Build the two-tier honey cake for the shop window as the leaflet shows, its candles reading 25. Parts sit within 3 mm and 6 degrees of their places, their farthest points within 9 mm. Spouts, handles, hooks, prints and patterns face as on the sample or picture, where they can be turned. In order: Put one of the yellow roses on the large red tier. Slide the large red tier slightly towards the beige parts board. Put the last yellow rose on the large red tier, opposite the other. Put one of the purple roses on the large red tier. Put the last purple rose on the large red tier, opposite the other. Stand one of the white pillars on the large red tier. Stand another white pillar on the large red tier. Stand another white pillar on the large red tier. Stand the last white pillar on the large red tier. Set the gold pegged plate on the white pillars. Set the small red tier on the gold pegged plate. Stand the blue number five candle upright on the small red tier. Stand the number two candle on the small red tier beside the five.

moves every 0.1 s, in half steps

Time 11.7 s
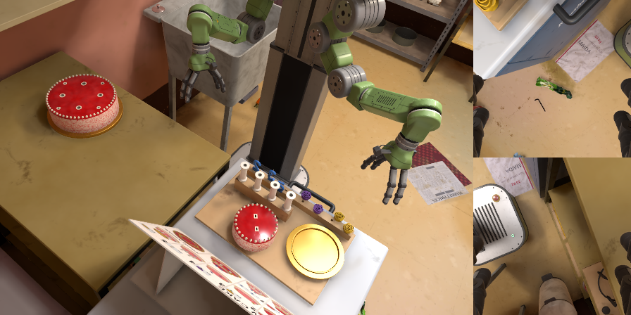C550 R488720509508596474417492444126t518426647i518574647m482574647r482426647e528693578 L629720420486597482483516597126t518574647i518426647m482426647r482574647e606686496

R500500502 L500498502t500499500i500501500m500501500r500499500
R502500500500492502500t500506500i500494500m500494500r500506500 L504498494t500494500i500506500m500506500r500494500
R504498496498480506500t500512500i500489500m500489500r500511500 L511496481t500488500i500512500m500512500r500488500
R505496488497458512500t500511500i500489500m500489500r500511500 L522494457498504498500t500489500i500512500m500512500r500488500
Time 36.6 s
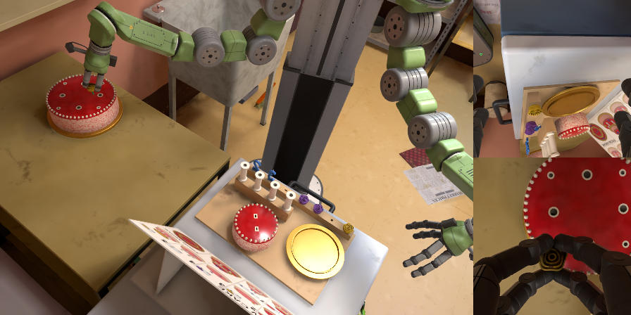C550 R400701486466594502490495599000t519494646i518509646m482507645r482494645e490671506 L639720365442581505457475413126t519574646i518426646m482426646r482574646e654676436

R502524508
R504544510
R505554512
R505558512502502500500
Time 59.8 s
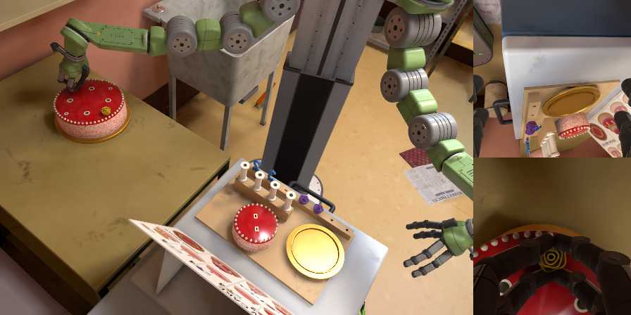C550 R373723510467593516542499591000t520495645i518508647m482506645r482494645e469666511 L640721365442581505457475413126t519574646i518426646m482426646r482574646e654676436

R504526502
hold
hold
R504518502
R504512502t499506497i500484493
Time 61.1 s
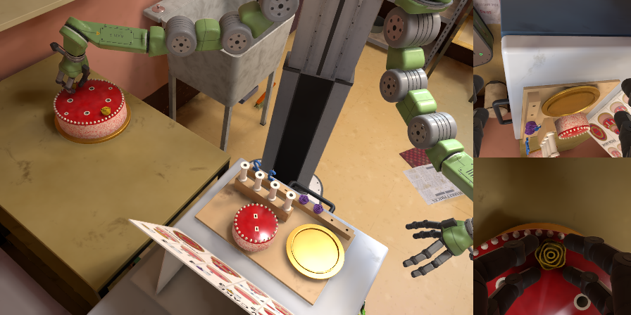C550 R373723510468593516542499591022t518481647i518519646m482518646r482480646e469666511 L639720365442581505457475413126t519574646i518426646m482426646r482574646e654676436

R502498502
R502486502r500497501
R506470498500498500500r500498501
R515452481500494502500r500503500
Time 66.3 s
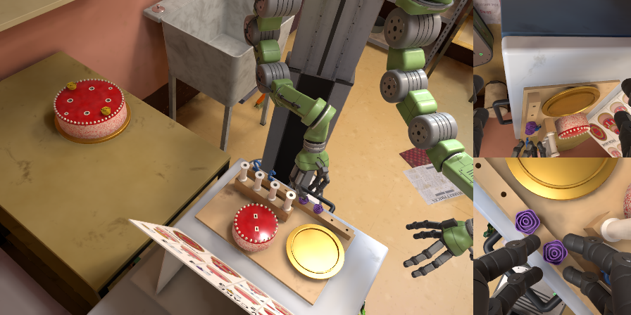C550 R574727412508594467403500478020t518482646i518518646m482518646r482482647e546693503 L640721365442581505457475413126t519574646i518426646m482426646r482574646e654676436

R496508502
R496516502
R494526504
R494532504t500502500i500498500m500498500r500503500
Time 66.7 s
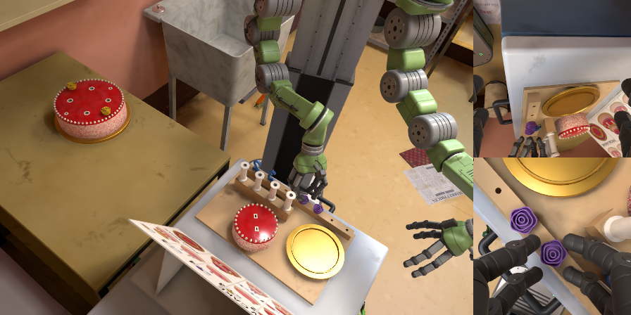C550 R573731413508594467403500478020t518482646i518518646m482518646r482482647e546694504 L640721365442581505457475413126t519574646i518426646m482426646r482574646e654676436

R496530502t500505500i500496500m500495500r500505500
R498522502i500496500r500505500
Rt500505500i500496500m500495500r500506500
R498504504t500505500i500496500m500495500r500506500
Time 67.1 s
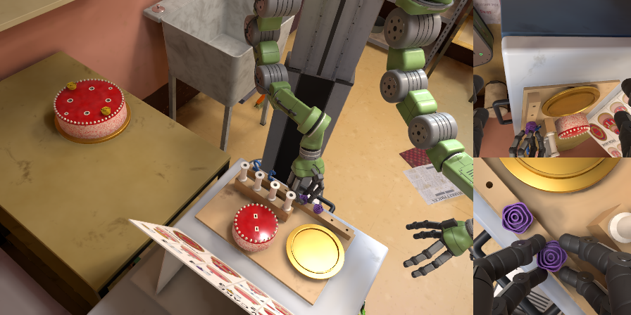C550 R573735413508594467403500478010t518488646i518514646m482513646r482488647e545695505 L640721365442581505457475413126t519574646i518426646m482426646r482574646e654676436

Ri500496500r500506500
Rt500505500i500496500m500495500r500506499
R500502502t500505500i500495500m500495500r500506499
Rt500505500i500495500m500495500
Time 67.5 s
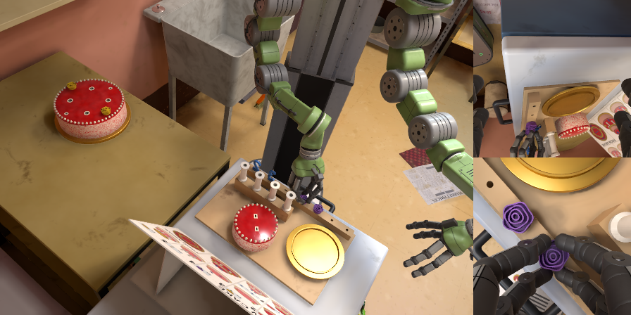C550 R573735413507594467403500478002t518492647i518511647m482510647r482492647e545695505 L640721365442581505457475413126t519574646i518426646m482426646r482574646e654676436

Rt500504500i500495500m500495500
Rt500501499i500498499m500498499r500503499
Rt500505497i500491496m500492496r500509496
R498502502t500509495i500486493m500486493r500515493
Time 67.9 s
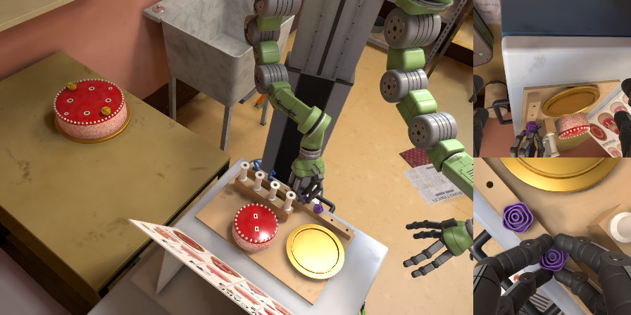C550 R573735413507594467403500478000t519494646i518509647m482508646r482493647e545695505 L640721365442581505457475413126t519574646i518426646m482426646r482574646e654676436

R498494502t500512495i500483492m500483492r500518491
R498484504m500484493
R500470502r500517492
R500462502
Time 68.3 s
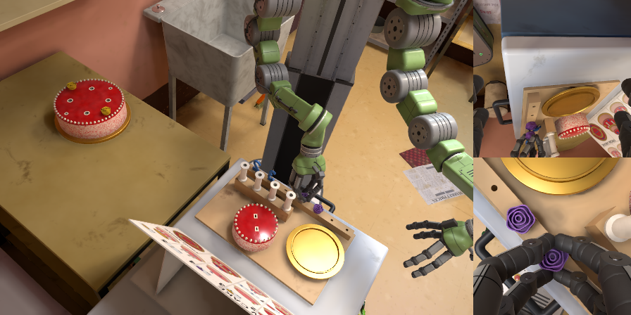C550 R573731412508594467403500478000t519497646i518509647m482508646r482494647e545695504 L640721365442581505457475413126t519574646i518426646m482426646r482574646e654676436

R498466502
R498474502
hold
R500494502
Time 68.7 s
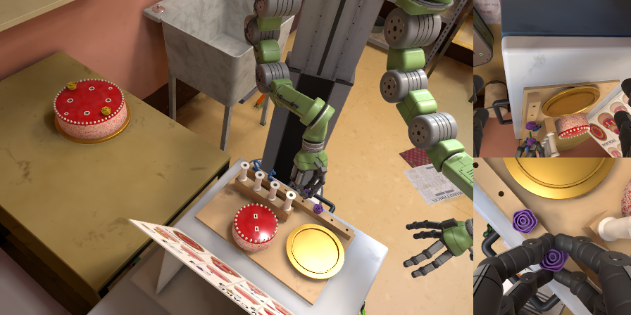C550 R573727413508594467403500478000t519497646i518509647m482508646r482494647e546693503 L640721365442581505457475413126t519574646i518426646m482426646r482574646e654676436

hold
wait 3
R496500504
R494500504
hold
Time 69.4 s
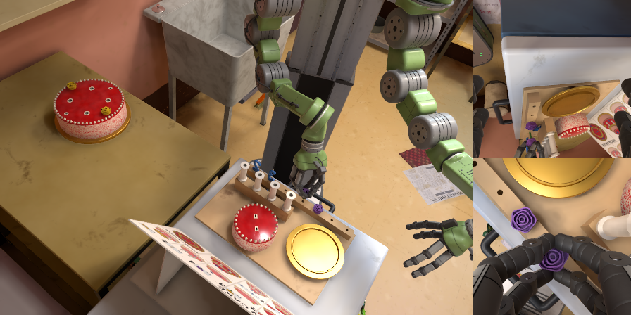C550 R572727413508594467403500478000t519497646i518509647m482508646r482494647e546693504 L640721365442581505457475413126t519574646i518426646m482426646r482574646e654676436

hold
hold
R492486502
R484470503498502500500
R472446501496506500500
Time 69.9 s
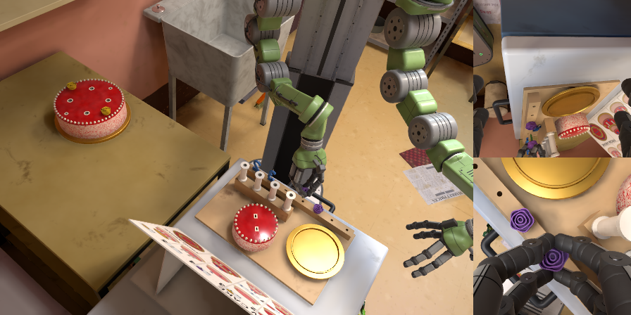C550 R571724413508594466402500478000t519497646i518509647m482508646r482494647e545692503 L640721365442581505457475413126t519574646i518426646m482426646r482574646e654676436

R460428500496510498500
R448414500494512498500
R438408501494514500500
R422422501492516500500
